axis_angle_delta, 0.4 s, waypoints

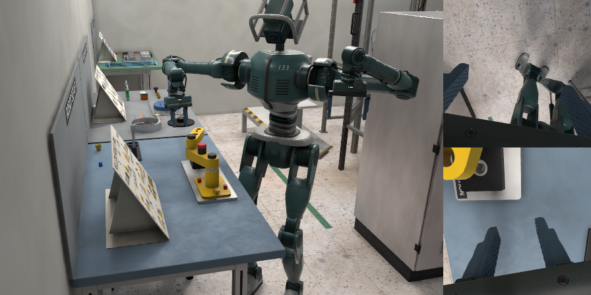R 351 -313 1031, 9 13 -99, 83 -55 0, 43. L 311 390 1168, 0 0 -100, 34 -94 0, 110. Base. Camera 1828 779 1608, -80 -48 -35, -51 86 0

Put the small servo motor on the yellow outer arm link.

right position: -10.6 -5.2 -4.4; rotation: 0.18 -0.06 0.98 28.2
left position: 0.0 0.0 0.0; rotation: 0.78 -0.63 0.00 0.1
base: 0.0 0.0 0.0
